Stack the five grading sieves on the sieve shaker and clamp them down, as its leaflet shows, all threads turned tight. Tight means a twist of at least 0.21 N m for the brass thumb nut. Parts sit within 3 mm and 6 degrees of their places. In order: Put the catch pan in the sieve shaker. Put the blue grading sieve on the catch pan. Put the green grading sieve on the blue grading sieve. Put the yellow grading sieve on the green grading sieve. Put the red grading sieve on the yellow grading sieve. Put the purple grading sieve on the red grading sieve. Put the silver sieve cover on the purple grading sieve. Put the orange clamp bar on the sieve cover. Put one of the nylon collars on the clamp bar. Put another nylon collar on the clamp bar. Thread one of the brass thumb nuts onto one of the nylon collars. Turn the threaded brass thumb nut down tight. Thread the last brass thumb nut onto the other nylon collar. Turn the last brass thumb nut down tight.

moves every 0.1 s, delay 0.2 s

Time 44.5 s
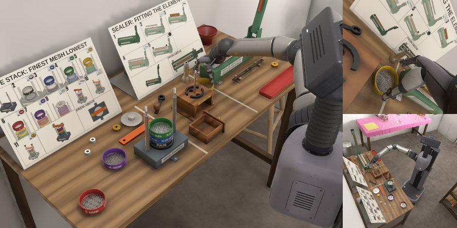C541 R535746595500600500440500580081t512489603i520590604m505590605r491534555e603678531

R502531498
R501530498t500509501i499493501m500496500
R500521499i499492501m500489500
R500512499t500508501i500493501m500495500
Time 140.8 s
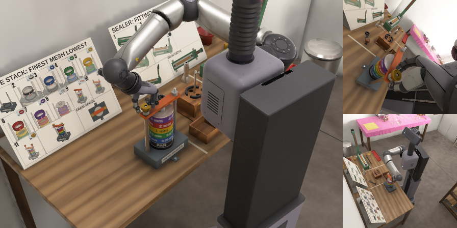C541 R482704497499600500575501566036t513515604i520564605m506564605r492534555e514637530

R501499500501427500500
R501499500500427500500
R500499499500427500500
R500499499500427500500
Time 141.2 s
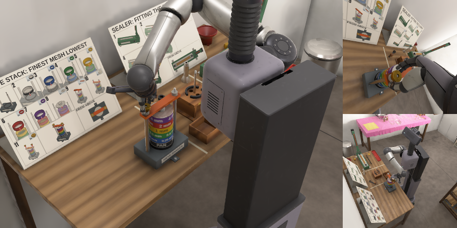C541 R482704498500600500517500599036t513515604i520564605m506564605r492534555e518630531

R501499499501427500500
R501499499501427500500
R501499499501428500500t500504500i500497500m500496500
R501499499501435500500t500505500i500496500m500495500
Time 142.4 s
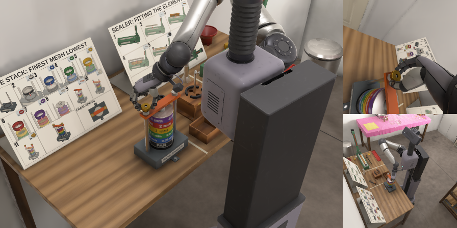C541 R482704498500600500400500498026t513519604i520558605m505557605r492534555e544627554

R499500499500513500500i500496499m500494498r500500498
R499500499500527500500r500500498
R499500499500545500500r500500498
R499500499500558500500t501512497r500500498
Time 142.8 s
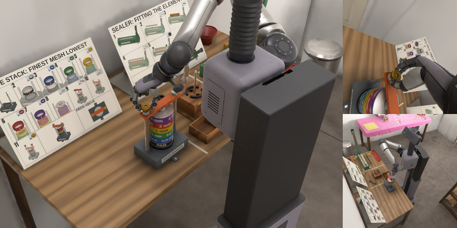C541 R483704498500600500400500501023t513521604i520557605m506557605r492534552e544627554

R499499499500567500500e453500460
R499499499500571500500r500500498
R499500499501573500500
R499500499501574500500
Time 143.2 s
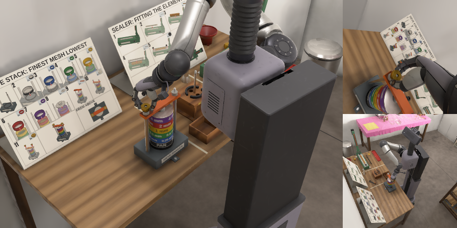C541 R483704498500600499414501551023t512521604i520557605m506557605r492534550e533625546

R500500499501574500500t503513497r500501499
R500500499501574500500
R500500499501574500500
R500500499501574500500
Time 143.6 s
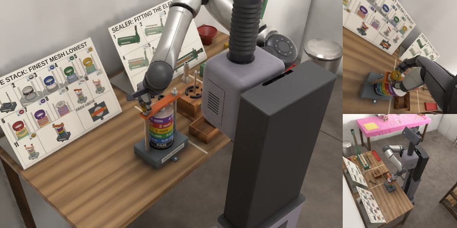C541 R482704498500600499465501594023t511521604i520557605m506557605r492534548e521628535

R500500499500574500500m499494498r499501499
R500500499500573500500
R500500499500573499500
R500500499500573499500
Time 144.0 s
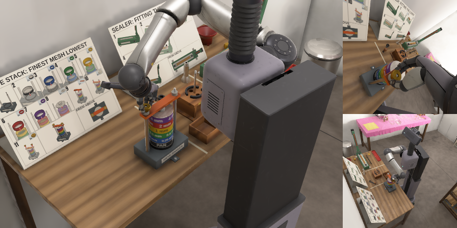C541 R482704497499600500549501587023t512522604i520557605m505557605r492535548e515633529

R500500500500573499500
R500500500500573500500
R500500500500574500500
R500500499500574500500t501510497r500501500e523509538
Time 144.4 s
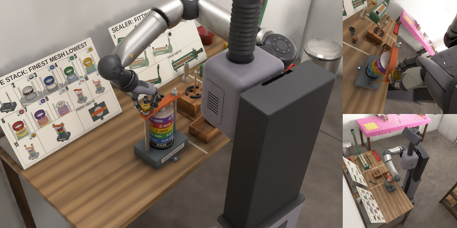C541 R482704497500600500596500528023t513522604i520558605m505557605r491536547e514637531

R500500499499574500500t501511497i499494499
R500500499499573500500t501507499i499497500m500496499e536510545
R500499499499573500500i499497499
R500499499499573499500t501509498i499496499e546505541
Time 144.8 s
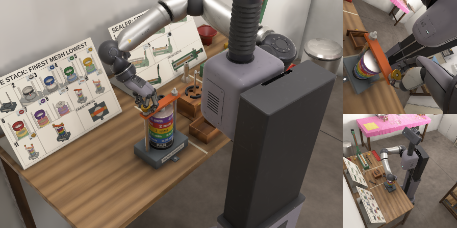C541 R482705497499600501588501452023t514522604i520558605m505557605r491536547e521639542

R500499499499573499500t500511497i499495499m500495499
R499500499499573500500t500509498i499496500m500496499
R499500499499573500500t500508498i499497499
R499499498499573501500t501509498i499496499
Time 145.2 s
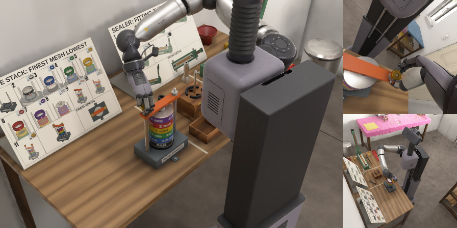C541 R483705498500600501529501404023t513521604i520558605m505557605r491537547e534640554

R499499497499573501500t501510497m500495498
R499499497498572501500t501509498m500496499
R499499498498565501500t500503500i500499500m500499500
R499499500499554501500t501500500i500502500m500501500
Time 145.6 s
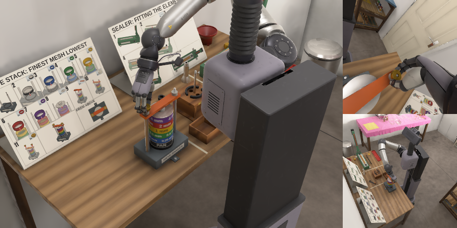C541 R483705498501600502454502411024t513521604i519557605m505557605r491537547e545625554

R499499501500537501500t502499500i500504500m500503500
Rt502498500i500505500m500504500
Rt501498500i500504500m500504500
Ri500502500m500503500
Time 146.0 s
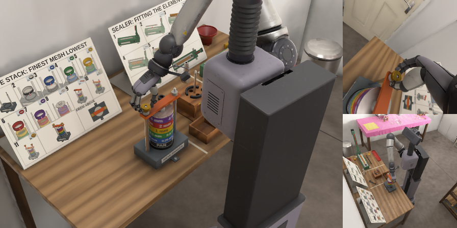C541 R483704497501600500411501454028t512518605i519558605m505558605r491537547e545603529

R499501501500501500500t500498500m500503500r500499503
R500500499i500501501r501498505
Rr501498505
R500500499500498500500r500499505
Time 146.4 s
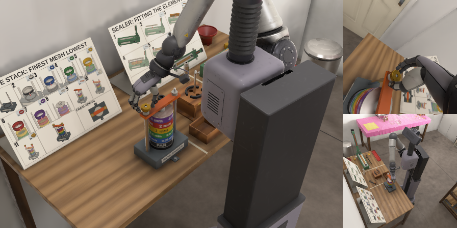C541 R482704498500600500408500461033t513516605i519562605m505562605r491536547e544601524

R500500499500487500500r500499504
R500500499500473500500
R499500499500455500500
R499500502500442500500e506583595
